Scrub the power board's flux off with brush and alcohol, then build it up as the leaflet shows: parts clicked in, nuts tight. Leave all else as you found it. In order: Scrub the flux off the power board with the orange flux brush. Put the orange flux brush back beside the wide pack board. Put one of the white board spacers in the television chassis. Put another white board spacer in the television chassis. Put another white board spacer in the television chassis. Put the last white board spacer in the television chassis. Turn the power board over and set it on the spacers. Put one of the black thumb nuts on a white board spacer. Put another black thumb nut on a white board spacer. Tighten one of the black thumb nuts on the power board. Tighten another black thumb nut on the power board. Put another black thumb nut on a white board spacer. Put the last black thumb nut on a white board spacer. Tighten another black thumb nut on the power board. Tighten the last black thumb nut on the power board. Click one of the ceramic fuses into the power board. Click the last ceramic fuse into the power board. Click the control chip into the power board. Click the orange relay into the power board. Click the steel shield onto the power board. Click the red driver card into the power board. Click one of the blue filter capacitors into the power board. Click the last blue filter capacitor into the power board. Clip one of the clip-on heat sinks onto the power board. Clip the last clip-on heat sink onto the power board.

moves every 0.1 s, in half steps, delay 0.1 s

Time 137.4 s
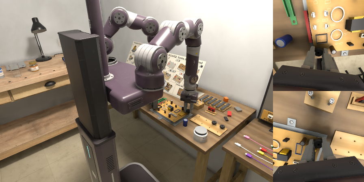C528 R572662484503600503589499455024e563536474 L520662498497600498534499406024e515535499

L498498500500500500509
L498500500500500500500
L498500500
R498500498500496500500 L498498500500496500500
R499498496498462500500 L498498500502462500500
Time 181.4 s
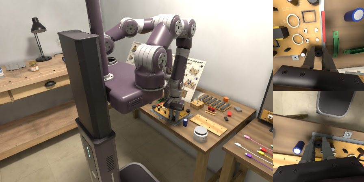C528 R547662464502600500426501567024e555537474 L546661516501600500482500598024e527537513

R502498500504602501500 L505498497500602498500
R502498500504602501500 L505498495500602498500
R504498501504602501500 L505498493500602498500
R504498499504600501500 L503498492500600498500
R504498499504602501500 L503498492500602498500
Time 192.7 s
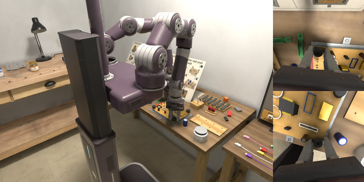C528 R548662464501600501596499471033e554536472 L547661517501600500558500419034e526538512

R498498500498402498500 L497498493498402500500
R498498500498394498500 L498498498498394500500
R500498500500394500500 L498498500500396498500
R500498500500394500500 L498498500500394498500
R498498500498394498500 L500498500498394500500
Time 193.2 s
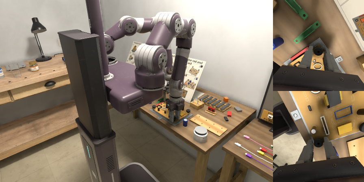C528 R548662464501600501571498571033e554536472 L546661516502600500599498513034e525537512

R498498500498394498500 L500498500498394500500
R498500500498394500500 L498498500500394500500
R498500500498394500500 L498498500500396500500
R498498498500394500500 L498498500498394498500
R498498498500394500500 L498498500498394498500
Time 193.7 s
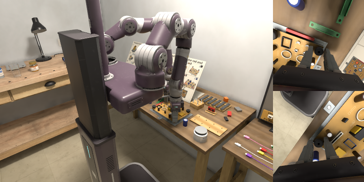C528 R548662464501600501487499599033e554536472 L546661516503600501550498586034e525537512

R498498500498394498500 L498498500500394500500
R498498500498394498500 L498498500500394500500
R498498500498394500500 L500498500498394498500
R498500500498396500500 L498498498498394498500
R498500500500394498500 L496500499500394500500
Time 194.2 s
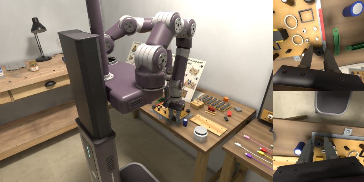C528 R548662464501600501409500542033e554536472 L546661516502600502453500588034e525537511

R498498500500394498500 L498500500500394500500
R498498498498394498500 L498498500498394498500
R498498498498394498500 L498498500498394498500
R498498500498394500500 L498498500498394498500
R500498500498394500500e503502505 L498498498500394498500
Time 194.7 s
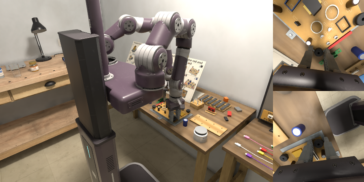C528 R548662464501600501417501444033e554536472 L546661516501600502400501507034e524538511

R500500500500394498500 L498498498500394500500
R498498500500394498500 L498498500498394500500
R496498499498394498500 L498498500498394498500
R498498500498394498500 L498498500500394498500
R498498500500394500500 L498498500500394498500
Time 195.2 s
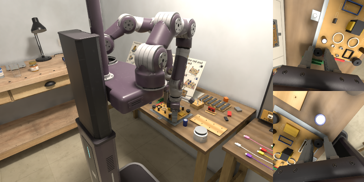C528 R548662464501600501513501401033e554536473 L546661516500600501450501413034e524538511

R500498500500394500500 L498498498500396498500
R500500498500422498500 L498500498498422500500
R498500498500466498500 L498500500500466500500
hold
L498498500500500500500
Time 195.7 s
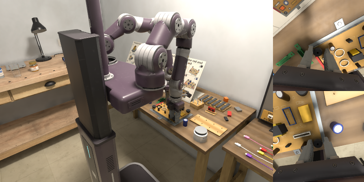C528 R548662464502600501556500417033e554536472 L546661516500600501493501400034e523538511

hold
R498498500500500500467 L498500500500500500466
hold
R500500498500502500500 L497498495500502500500
hold
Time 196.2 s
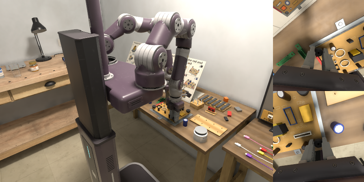C528 R548662465501600501556500417024e554536472 L546661517500600501493501400023e523538511

hold
hold
R500500498500544500500 L497498495500542500500
R500500498500586500500 L497498495500586500500
R500500498502602500500 L497498495500602502500
R500498498502602502500 L497498495500602502500
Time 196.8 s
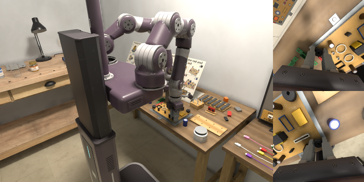C528 R548662465502600501518501402024e554536472 L546661517500600501454501411023e523538511

R500498498502602502500 L499498496500602502500
R500498498502604500500 L499498496500604502500
R500498498502604500500 L499498496498604502500
R500498498502604500500 L499498496498604502500
R500498498502602500500 L499498496500602502500
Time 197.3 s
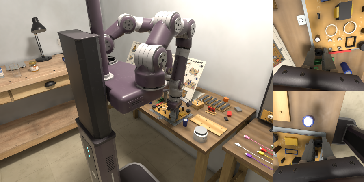C528 R548662465501600501428501430024e554536472 L546661516500600501401501489023e524538511

R500498498502602498500 L499498496500602502500
R500498498502602498500 L499498496500602502500
R500498498502602500500 L499498496499602504500
R500498498502600500500 L499498496499602504500
R500498498502602500500 L501498496500604502500
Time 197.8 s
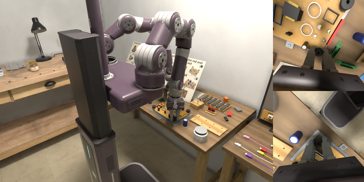C528 R548662465501600501402501519024e554536472 L546661516500600501434499575023e524538511

R500498498502602500500 L501498496500604502500
R500498498502602500500 L501498496500604502500
R500498498502602500500e505502505 L501498496500604502500e500502498
R500498498502602500500 L501498496500602500500
R500498498504602501500 L501498496500602500500
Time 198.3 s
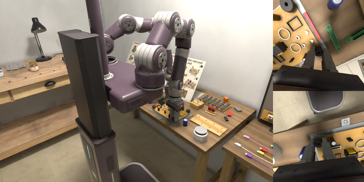C528 R548662465502600500461500592024e554536473 L546661517500600501525499597023e524538511

R500498498504602501500 L501498494500604500500
R500498498504600501500 L501498494500604500500
R500498498502602500500 L501498494500604500500
R500498498502602500500 L499498494498602502500
R500498498504600501500 L499498494498602502500
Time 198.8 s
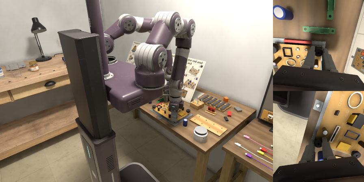C528 R548662465501600500562499579024e554536473 L546661517500600501597500525023e524538511

R500498498502602498500 L499498496498604500500
R500498498502596500500 L499498496500598500500
R498498498502560500500 L499498496500562500500
hold
R500498500 L500498498500508500500
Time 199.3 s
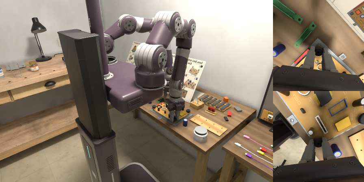C528 R548662464501600501596499527024e554536472 L546661516500600501593500463023e524538511

hold
hold
R500498500500502498510 L500498498500504500510
hold
R498498500500502500500
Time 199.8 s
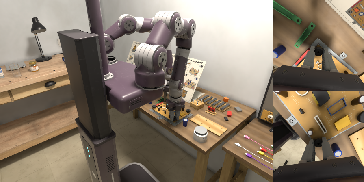C528 R548662464502600501597498526034e554536472 L546661516500600501592500461033e525538511

hold
R498494498 L498492500
R498472498 L498470500
R501446496500498500500 L496450499500494500500
R513434474500482500500 L483444507504472501500
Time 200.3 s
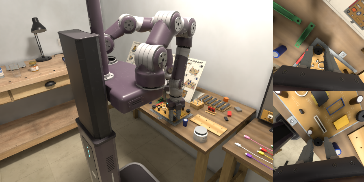C528 R548656464501600501597498526033e553530470 L546656516500600501593500462033e523533511

R529436450500462500500 L467450514509448504497
R543450430498446500500 L460470517511434504500
R551466418498438500500 L458490519511430504500
R554474412498434500500 L458498521513428506500
R553474410498430500500 L456498519513428506500
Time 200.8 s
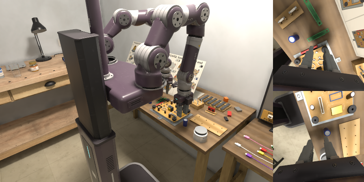C528 R558644447501600502577498564033e565517446 L537649521495600508599503514030e518526511

R549474409498430500500 L454498518511428506500
R547474407498430498500 L454498518511428506500
R547474407498428498500 L454498516511426508500
R545474408496426499500 L456498517509428508500
R544474410496428499500 L459498515506430509500
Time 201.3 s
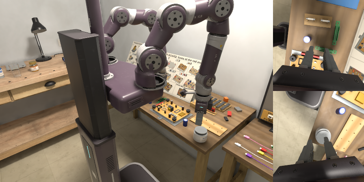C528 R572638422500600502520498598033e569510418 L526649526482598511566504575030e514527514

R544474414498432500500 L459498513505432509497
R534480433498450500500 L466500510503444509500
R521486459496470497500 L472500507501460508500
R517486473496478497500 L477498506501466506500
R512488478498482500500 L476498508501466506500
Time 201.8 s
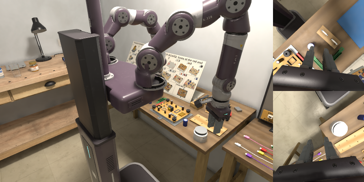C528 R580633405500600501474499596033e572506405 L517649529471596501519505598027e513528521

R507494485500488500500 L472498507501454508500
L466498508500440510500
R500496498 L462498509500432510500
L459498511500428512500
L461510511498430512500
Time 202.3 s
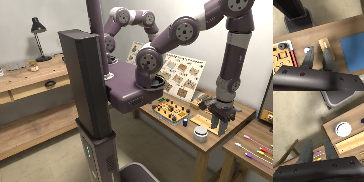C528 R582632402500600501466499594033e573506403 L508648531466592482459503591027e508530531

L466526510498436510500
L477540506499458508500
L489546502502484502500
L496534499502496500500
hold
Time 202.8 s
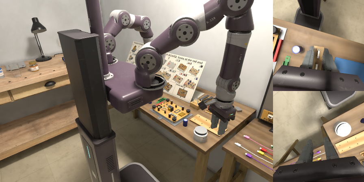C528 R582632402500600501466499594033e573506403 L503658533469590471432500573027e506540539

hold
L498498500
hold
hold
L497500504
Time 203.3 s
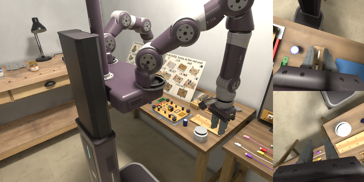C528 R582632402500600501466499594033e573506403 L503658533469591471432500573027e506540539

hold
hold
L497512506500500500487
L498524510500498500500
L499526508
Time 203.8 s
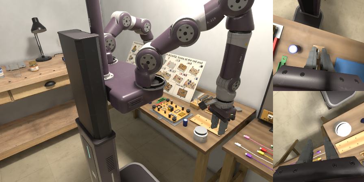C528 R582632402500600501467499594033e573506403 L503661534469590471431500573014e506543540

L498520502
L498510500
L496502499500500500486
hold
L498500500
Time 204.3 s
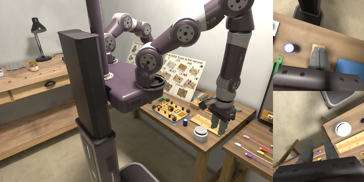C528 R582632402500600501467499594033e573506403 L503664535469590471431500573005e506546541

hold
L498496500
L498474500
L500450498500502500500
L508432491500516500500
L515426482498532500500
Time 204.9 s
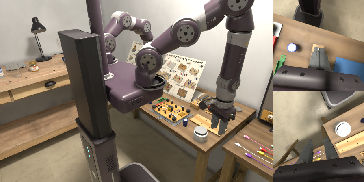C528 R582632402500600501467499594033e573506403 L503657534469591472433500574005e506536538

L528450470498550502500
L539478462500564502500
R498500500 L544494459500570500500
L544498459498572500500
L543498461498570500500
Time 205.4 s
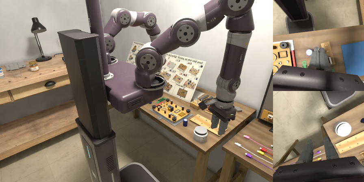C528 R582632402500600501466499594033e573506403 L513648525458590492481500598005e516531519

L543498461500570498500
L543500461500570498500
L548500460498570500500
L548500460498570500500
L548502460500568498500
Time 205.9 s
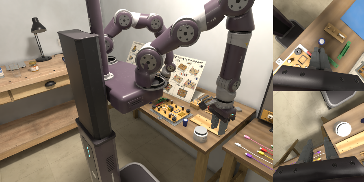C528 R582632402500600501467499594033e573506403 L526648514462590520547501588005e521532499

L543518463500562498500
L534536469500550500500
L519546485500528500500
L505546497498508498500
L498528502
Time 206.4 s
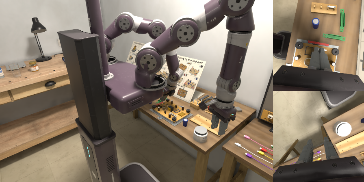C528 R582632402500600501466499594033e573506403 L535656506473590535580501559005e524542489

L496508501
hold
hold
L498480502
L503464505
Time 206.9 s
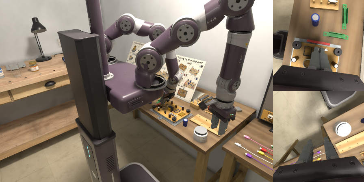C528 R582632402500600501467499594033e573506403 L535658506474590534580500560005e524541489

L517476517
L530498528502500500500
L522518522
L506528509
L500520500
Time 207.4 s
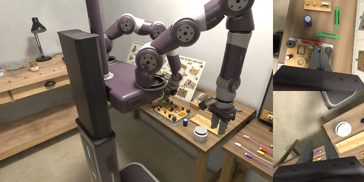C528 R582632402500600501466499594033e573506403 L540657510474590534580501560005e525544492

hold
hold
hold
hold
L496502497500500498500
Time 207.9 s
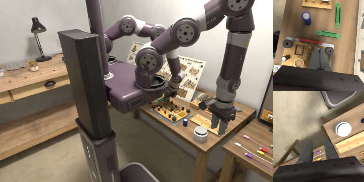C528 R582632402500600501467499594033e573506403 L540659510474590535580500560005e525544492

L497506495498500498500
L496508497
L498508500
L498510502
L498510502
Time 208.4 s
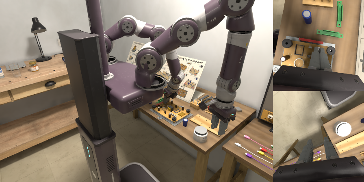C528 R582632402500600501467499594033e573506403 L540661510475591534580500560005e525546492

L498510500500500498500
L498512500
L496514499
L496514499
L498498500
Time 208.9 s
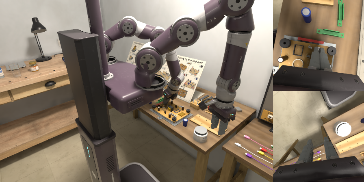C528 R581632402500600501466499594033e573506403 L540663510476591535580499560005e525548492

hold
hold
hold
hold
hold
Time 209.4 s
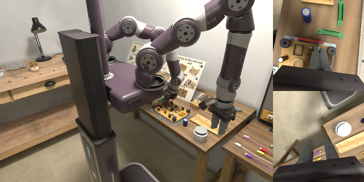C528 R582632402500600501467499594033e573506403 L540662510476591534580499560005e525547492

L498500500500500500511
hold
hold
hold
L496482501
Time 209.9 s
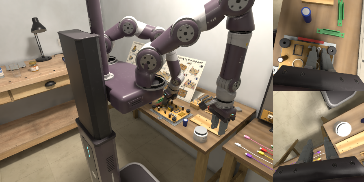C528 R582632402500600501467499594033e573506403 L540663509475591534580499560016e525548492

L496454501
L488438510500486500500
L471436527500460500500
L458452543500440502504
L450478552500428502500
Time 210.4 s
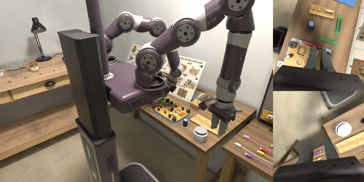C528 R582632402500600501466499594033e573506403 L535649515468591527562499578020e523535499

L448494554500422502500
L448498554500420502500
L450498552500420500504
L450498552500422500500
L452498552500424502500
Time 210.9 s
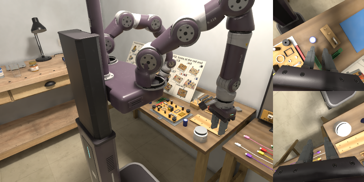C528 R582632402500600501467499594033e573506403 L522648530458591497491500600024e518534521

L454498553500424502500
L459508550500426500505
L461522546500430500500
L469538535500450500500
L485550518500476500500
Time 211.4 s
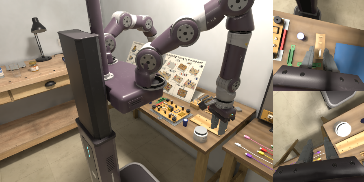C528 R581632402500600501467499594033e573506403 L512653543469590471433501574029e507539541

L495542503
hold
hold
hold
L498500500
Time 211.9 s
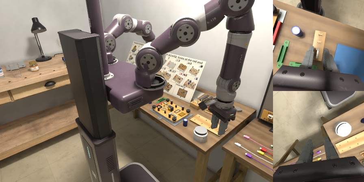C528 R582632402500600501466499594033e573506403 L512659543469590470431500572029e507544542

L498506500500502500492
L500516502
L500522502502500500494
L500522502502500498500
L500516500
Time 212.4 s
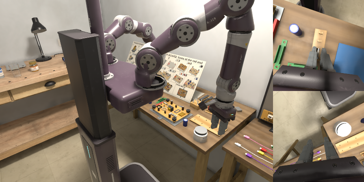C528 R582632402500600501466499594033e573506403 L512663543469590471431500573015e508548542

L500508500
L498502500500502500485
hold
hold
hold
L498484502
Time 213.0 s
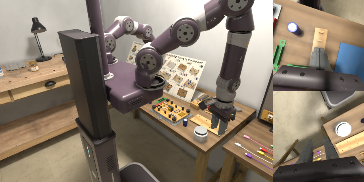C528 R582632402500600501467499594033e573506403 L512664543469591471432500573005e508549542

L498460502
L501440494500508500500
L507426481500522500500
L514436466500540500500
L521464453498558502500
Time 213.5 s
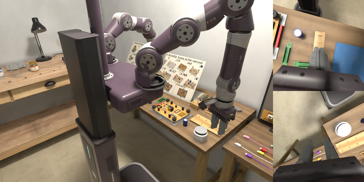C528 R581632402500600501467499594033e573506403 L514651541467591476441500581005e510535536

L528488446498568502500
L530498444500570500500
L530498446500570500500
L530498446500570500500
L530500446498570500500
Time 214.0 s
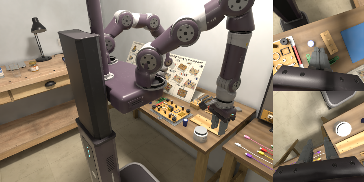C528 R582632402500600501466499594033e573506403 L522648526458591502502499600005e519533515

L532500447498570498500
L534498445498570498500
L534498445500570500500
L531510449500566500500
L528530456498556498500
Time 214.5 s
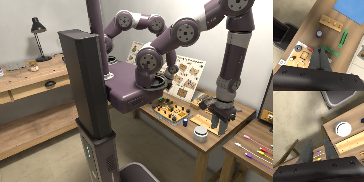C528 R582632402500600501466499594033e573506403 L531648511468591528565500576005e522533494

L518544469498538498500
L506548487500518498500
L500538500
L498516502
hold
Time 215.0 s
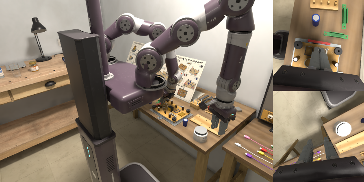C528 R582632402500600501466499594033e573506403 L535659505476591534581499559005e524542488

hold
hold
L497500504500498500500
L495504507500498502500
L495506507500498502500
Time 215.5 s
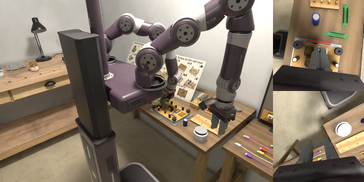C528 R582632402500600501467499594033e573506403 L535659506475591534580499560005e524543489

L495508503
L498510500
L498510500
L498510500
L498510502
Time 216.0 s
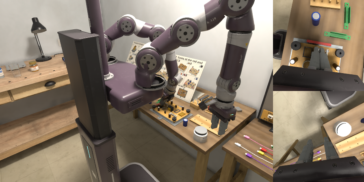C528 R582632402500600501467499594033e573506403 L535662506474591534580500560005e524545489

L496512501
L496514501
L498500502
hold
hold
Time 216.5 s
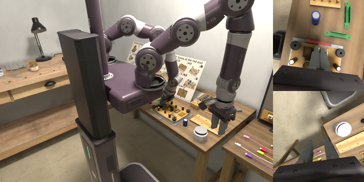C528 R582632402500600501466499594033e573506403 L535662506475591534580500560005e524546489

hold
hold
hold
hold
L496496501
L496490501
